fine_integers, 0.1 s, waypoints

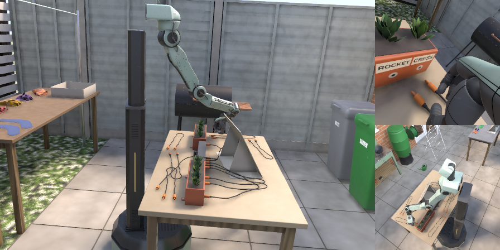R 499 259 39, -11 -5 -99, -36 93 0, 12, tips 22 35 128, 23 78 130, 7 52 90, -13 48 80. Base. Camera -34 -1981 803, 12 95 -30, 99 -11 5
49904,25875,3903,5522,-29717,393,1154,2194,3461,12825,2340,7828,13040,745,5222,8951,-1312,4818,7971,0,0,0

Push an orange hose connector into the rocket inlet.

47439,24934,959,5266,-29762,274,1168,2197,3438,12828,2269,7823,13027,737,5225,8964,-1313,4810,7972,9,0,2
